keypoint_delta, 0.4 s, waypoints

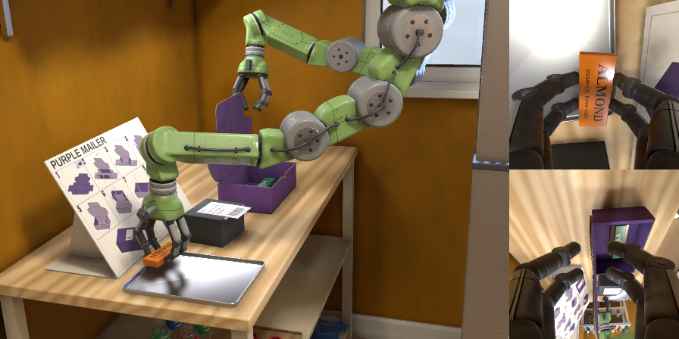R -26 419 1938, -11 94 -33, 93 -2 -37, 30, tips 18 -23 146, 18 23 146, -18 23 146, -18 -22 146. L -231 619 1328, -8 100 4, -90 -9 43, 35, tips 18 28 146, 18 -23 146, -18 -25 146, -18 26 146. Base. Camera 656, -1 31 95, 100 4 0

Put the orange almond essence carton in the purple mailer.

R500500500505500499496500502t500501500i500501500m500500500r500500500 L512448509513501494487498507t500492498i500513496m500513496r500484495 B500500500
